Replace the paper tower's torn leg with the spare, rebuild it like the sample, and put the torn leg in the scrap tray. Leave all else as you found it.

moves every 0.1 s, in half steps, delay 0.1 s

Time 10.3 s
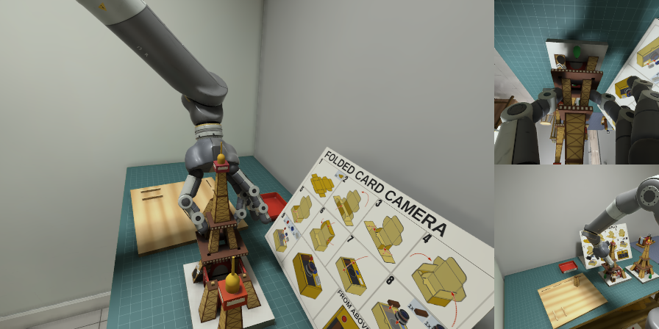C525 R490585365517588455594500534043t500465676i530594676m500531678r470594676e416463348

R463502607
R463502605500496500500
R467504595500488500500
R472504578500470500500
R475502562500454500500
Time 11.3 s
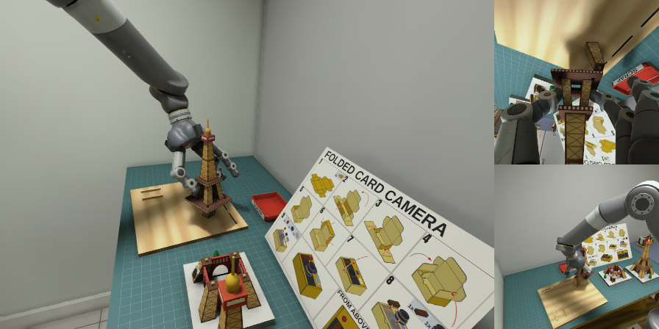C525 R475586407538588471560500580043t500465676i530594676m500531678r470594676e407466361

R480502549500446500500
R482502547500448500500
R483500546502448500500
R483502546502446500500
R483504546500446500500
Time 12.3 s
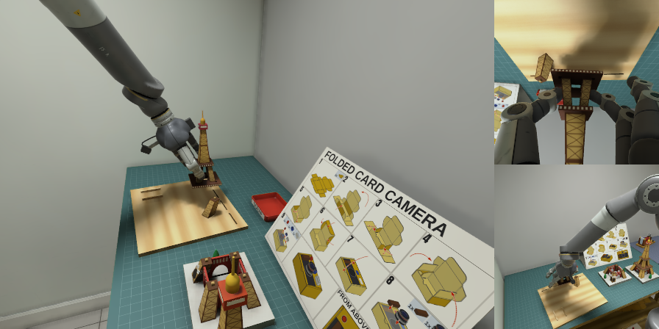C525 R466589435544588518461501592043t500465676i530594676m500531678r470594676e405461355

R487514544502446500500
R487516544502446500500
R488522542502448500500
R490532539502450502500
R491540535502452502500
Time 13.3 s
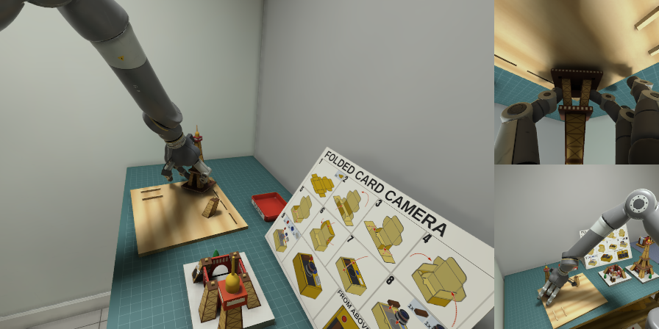C525 R460606453520588544409500541043t500465676i530594676m500531678r470594676e428476354

R500510498t500510498m500485496
Rt500503499m500495499
Rt500499500m500501500
Rt500498500m500502500
Rt500497500m500503500
Rt500496500m500504500
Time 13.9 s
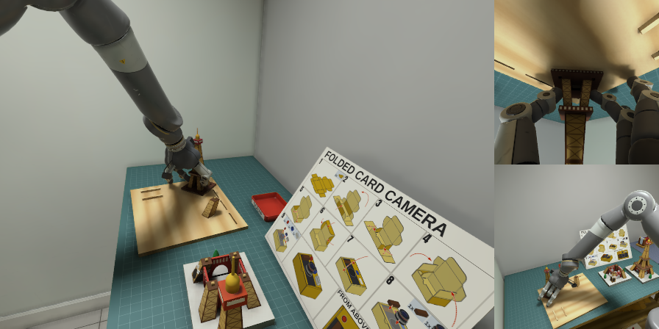C525 R460608453520588544409500541047t500463676i530594676m500534678r470594676e428477355

Rt500492500i500515492m500508500r500515492
Rt500495500i500517491m500506500r500517491
Ri500517490r500517490
Ri500516489r500516489
Ri500514490r500514490
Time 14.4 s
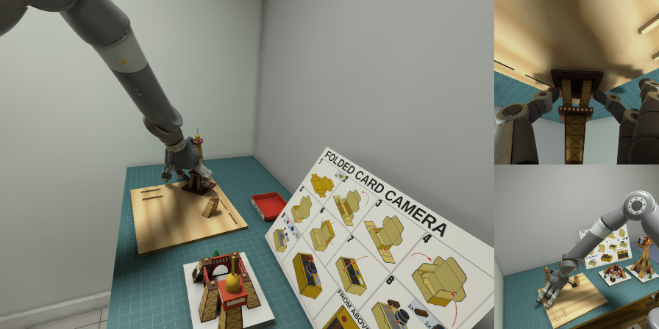C525 R460608453520588544409500541060t500457676i530612667m500541678r470612667e428477355

Ri500510492r500510492
hold
Ri500502498r500502498
Ri500504496r500504496
R500498498
R497492493
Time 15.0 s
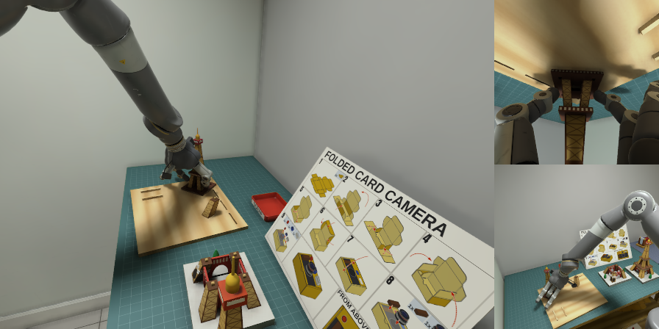C525 R460608453520588544409500541060t500457676i530622660m500541678r470622660e428477355

R493484486
R489474475
R487466465t500504500i500503497m500496500r500503497
R484454446t500505500m500495500
R482448425497500504500m500495500
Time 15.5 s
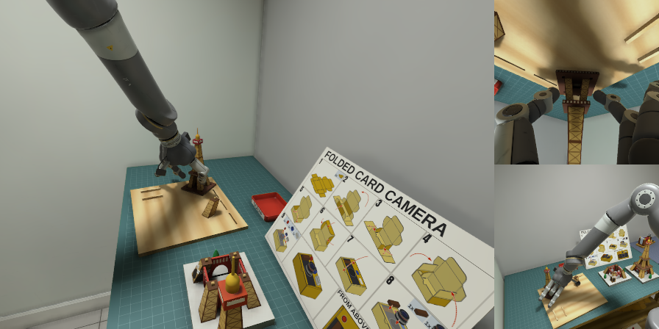C525 R457601446520588544409500541058t500458676i530621660m500539678r470621660e426471351

R488454406494498509500t500505500m500495500e506458407
R499468394491498515500t500505500m500495500e513468403
R507482395491498516500t500501500m500499500e516480409
R512490398491498516500t500504499i500503497m500494499r500503497e518490418
R522494400489498516500t500501500i500504496m500499500r500504496e527500418
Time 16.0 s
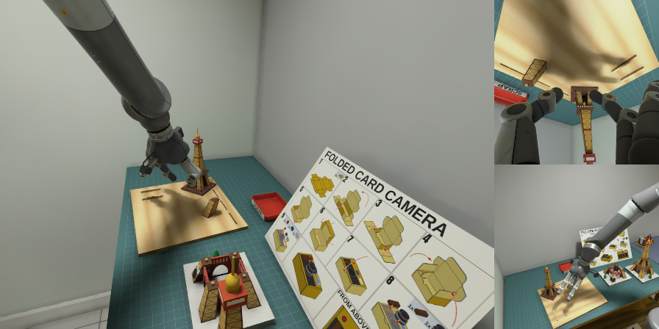C525 R456592419511591539409494540046t500464676i530621660m500533678r470621660e425460328

R531496404489498516500t500505499i500503498m500492498r500503498e531508416
R538496401490496518500t500501500i500504496m500501500r500505496e531514416
R545494399490496518500t500503499i500503497m500495499r500503497e528518420
R551494396488498518500t500500501i500503498m500503501r500502498e525520427
R558494395488498518500r500502498
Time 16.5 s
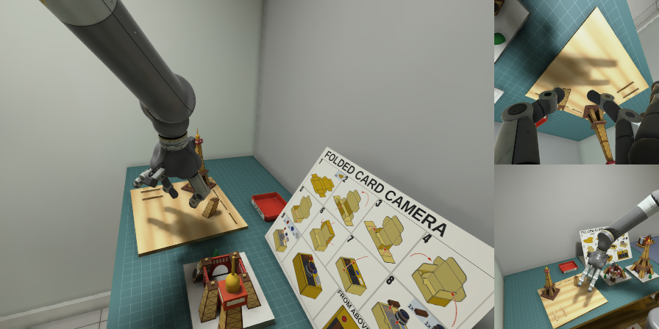C525 R465590392496595530409484539038t500467675i530623658m500528677r470622659e431461305

R559494398488498518500t500499501r500504496
R561496398486498518500
R560498402486498518500
R558500405488498518500r500504496
R551504416489498514500
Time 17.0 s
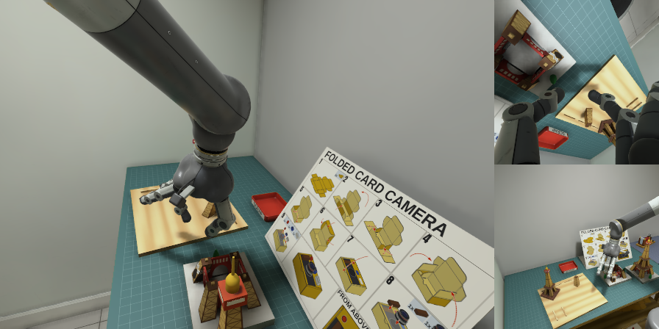C525 R481589364480596519412474539041t500466676i530624658m500531678r470622660e437467291

R540508434492500511500
R525514458492500509500
R510518480
R501516494497500504500
R498508498
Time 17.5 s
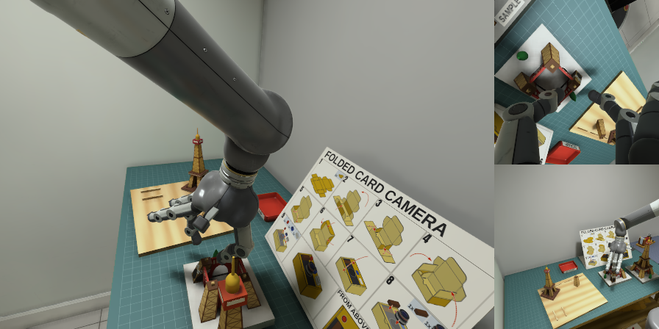C525 R488592351472595514414469540041t500466676i530624658m500531678r470622660e442473288

hold
hold
R500506502498498500500
R498514502496498501500
R495524503493498503500
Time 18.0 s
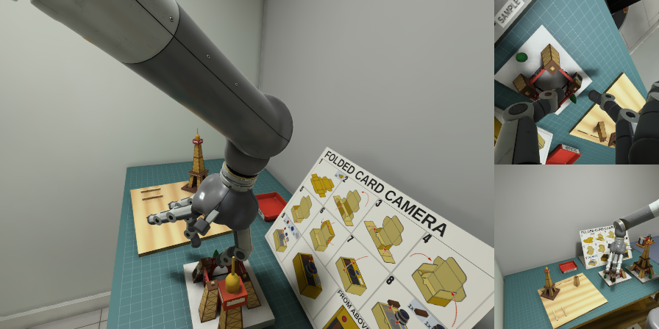C525 R488593351472595512414469540041t500466676i530624658m500531678r470622660e443474289

R493534505493498503500
R493536505496498501500
R493532505
R493522503
R496512501t500504500m500496500r500503497
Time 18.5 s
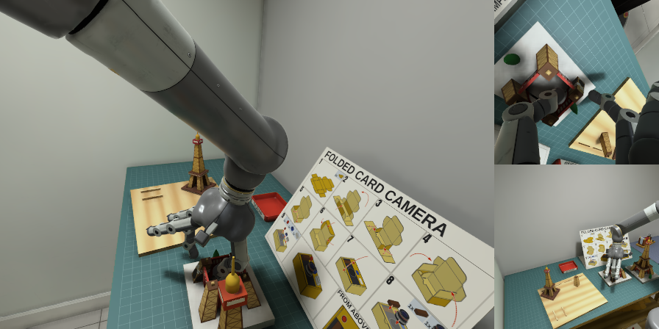C525 R486602352470595508414469540041t500466676i530624658m500531678r470622660e447479292

R498506500t500505500
Rt500505500m500496500
R500500498502502498500t500505500m500496500
Rt500505500m500496500
R500498500502500498500t500505500m500496500
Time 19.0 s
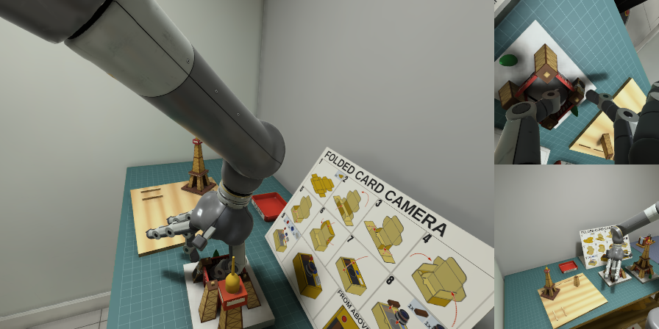C525 R486603352471595509414469541030t500472676i530624658m500526678r470621660e447479292

Rt500505500m500496500
R498500500502500500500t500500499m500496500
R498500500504502501500t500506498i500499500m500490497r500502498
Rt500514495i500496503m500480492r500499501
R500500500502500498500t500520493i500493506m500473488r500495504
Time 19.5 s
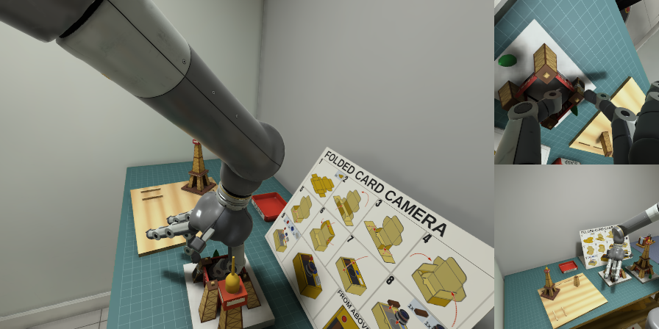C525 R486603352471595512414469540024t500475676i530621660m500522678r470620661e447479290

R500500500i500493505r500493506
R500500500502500498500t500519492i500494504m500473488r500492506
R500498500t500519493i500495504r500493505
Ri500492505m500472488r500495503
R500494500
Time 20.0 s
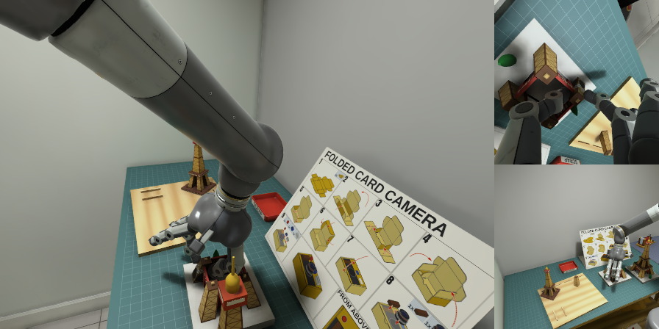C525 R486603352472595513414469540022t500477675i530611668m500522677r470608670e447479289

R500492500
R500488500i500495503r500504498
R500486500
R500484500
R500484500
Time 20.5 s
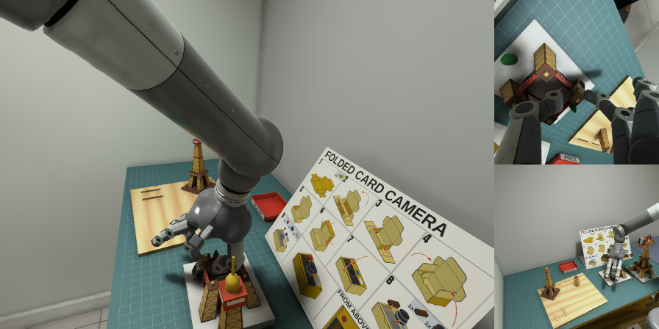C525 R485601352472595513414469540022t500477675i530602674m500522678r470607671e446477289

R500488500i500499500r500499500
R500492500
Ri500499500r500497501
Ri500497501r500495503
Ri500496502r500494503
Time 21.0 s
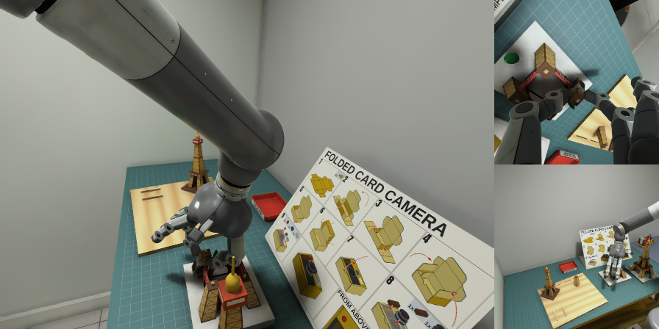C525 R486598352472595513414469540022t500477675i530600674m500522678r470605672e444476289

Ri500496502r500494503
R500498500
R500488500i500498501r500496502
R500476500
R502462502
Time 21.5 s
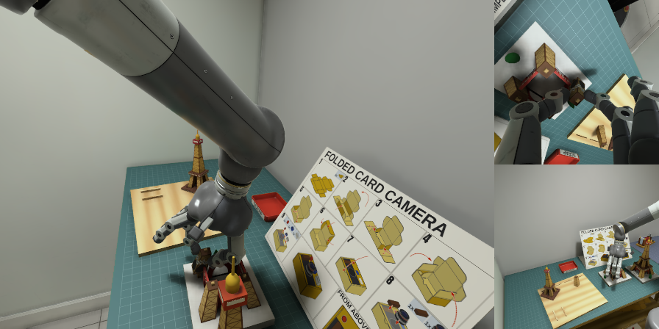C525 R486596352472595513414469540022t500477675i530595676m500522678r470598675e444475289

R506452509500502500500
R515456525500504500500
R524466544500510502500
R536478566500524502500
R546486585500538500500
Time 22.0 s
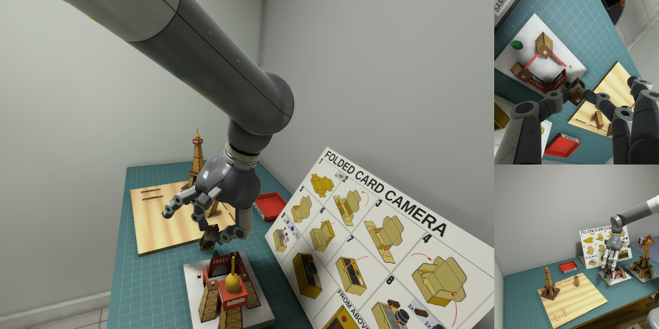C525 R490586359473595515417469545022t500477675i530595676m500522678r470596676e442472292

R551496594500548500500
R554504596502552500500
R554510596502554500500
R554512598502554500500
R554514598502554498500
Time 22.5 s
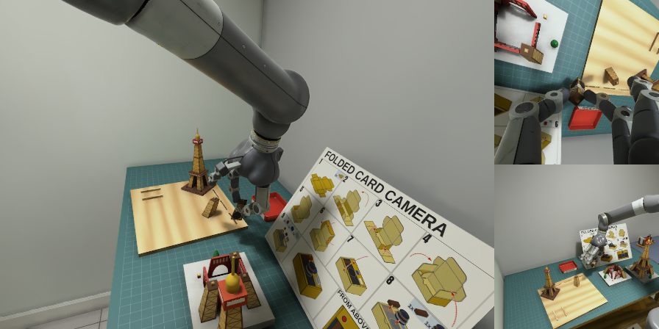C525 R504586385481595526447468578022t500477675i530595676m500522678r470596676e449480306

R554516598502554498500
R554518596502554498500
R554522596502554498500
R549524593503550496500
R544526584501546496500
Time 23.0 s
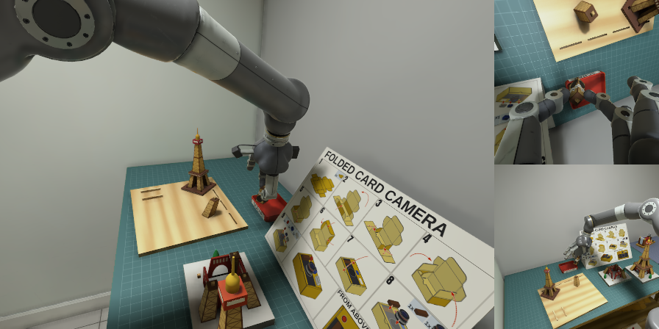C525 R520591413495594533492467594022t500477675i530595676m500522678r470596676e453491326

R536526564503538496500
R526528544503530496500
R514526521502520498500
R505524507500512498500
R500516498500508498500
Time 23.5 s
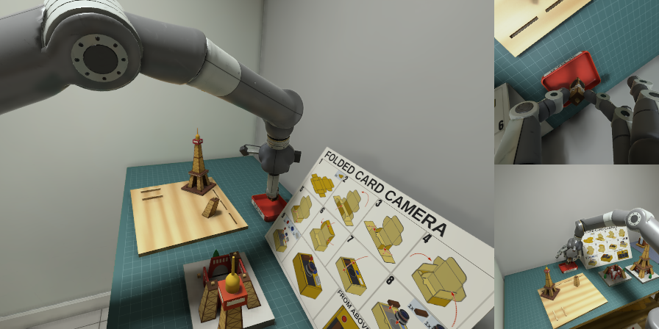C525 R527598426505594533519467592022t500477675i530595676m500522678r470596676e453501340

R498504498
hold
hold
R500510502
R498518502
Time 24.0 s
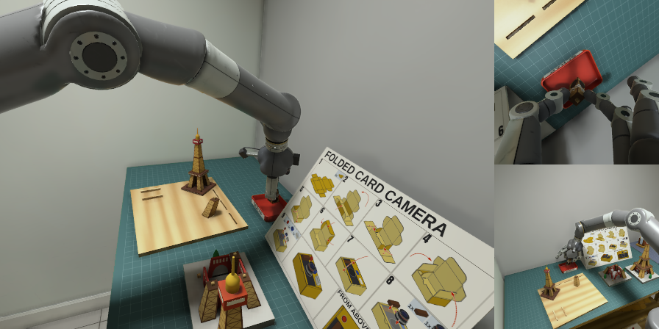C525 R527599426507594533521466592022t500477675i530595676m500522678r470596676e453500340

R498528502
R500534500
R500528500
R500518500t500514495m500478491r500499500
Rt500505499m500492498
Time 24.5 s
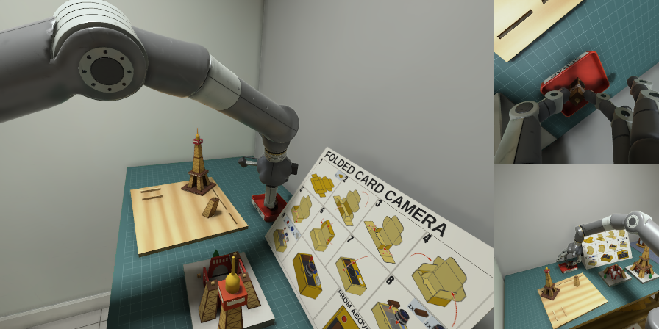C525 R526607426506594533521466592022t500477675i530595676m500522678r470596676e454504341

Rt500499500m500501500r500501500
R500502500t500498500m500502500r500501500
Rt500497500m500503500
Rt500496500m500503500
Rt500494500i500514492m500505500r500514492
Ri500517491m500503500r500521487
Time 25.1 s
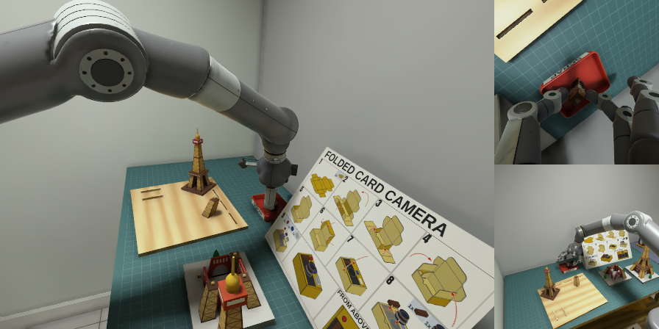C525 R526607426507594533521466592029t500473676i530595676m500526678r470596676e455504341

Ri500517490m500502500r500520487
Ri500515489r500514490
Ri500510492r500509492
Ri500510492r500506495
Ri500506495r500503497
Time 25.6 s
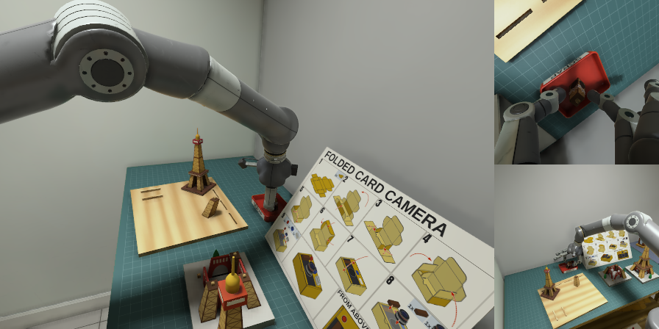C525 R526607426507594533521466592037t500469676i530618662m500529678r470622660e455504341

Ri500504497r500505496
hold
R500498500
R498490498r500501499
R497480493i500501499
